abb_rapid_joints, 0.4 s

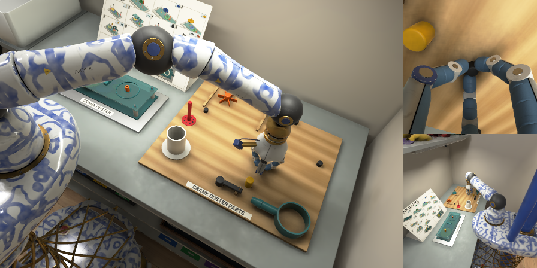R joints 38 78 -42 50 46 64 -74, 423 -511 29, 0 0 -100, 100 2 0, 12, tips 0 -10 147, 13 8 147, -13 8 147. Torso joints 593. Base. Camera -101 -532 785, 56 24 -79, 48 -87 7
MoveAbsJ [38.5,78.0,-41.6,50.1,46.0,64.3,-74.2], vmax, fine, tool0;
g_MoveTo 11.6;
Set_thumb [0.0,-10.3,146.6];
Set_index [13.5,7.7,146.6];
Set_middle [-13.5,7.8,146.6];
Set_torso [592.6];
Set_base [0.0,0.0,0.0];

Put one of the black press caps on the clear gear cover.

MoveAbsJ [32.8,69.3,-44.3,61.7,46.2,64.7,-76.8], vmax, fine, tool0;
g_MoveTo 0.0;
Set_thumb [0.0,-6.6,144.8];
Set_index [8.6,4.5,144.5];
Set_middle [-8.9,4.9,144.6];
Set_torso [591.5];
Set_base [0.2,0.2,0.0];
